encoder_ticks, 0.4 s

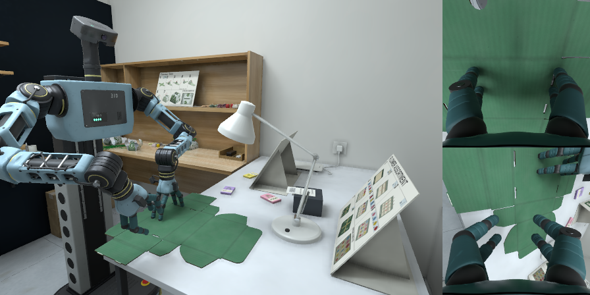R joints 46 46 -52 83 92 -74 -68, 511 -178 857, 0 56 -83, 0 83 56, 53, tips 19 -35 131, 19 35 131, -19 35 131, -19 -35 131. L joints 47 24 -80 97 51 -86 -19, 389 45 759, 0 0 -100, -1 100 0, 112, tips 19 67 131, 19 -67 131, -19 -66 131, -19 67 131. Torso joints 703. Base. Camera 1018 -640 1212, -48 85 -21, 87 49 1
2568,2571,1453,2991,3094,1201,1279,53,19,-35,131,19,35,131,-19,35,131,-19,-35,131,2586,2325,1141,3152,2623,1071,1835,112,19,67,131,19,-67,131,-19,-66,131,-19,67,131,703,0,0,2048

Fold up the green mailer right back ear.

2557,2512,1486,2819,3172,1197,1119,59,19,-38,131,19,38,131,-19,38,131,-19,-38,131,2582,2322,1139,3141,2621,1078,1831,112,19,65,132,19,-66,131,-19,-66,131,-19,65,132,702,0,0,2048
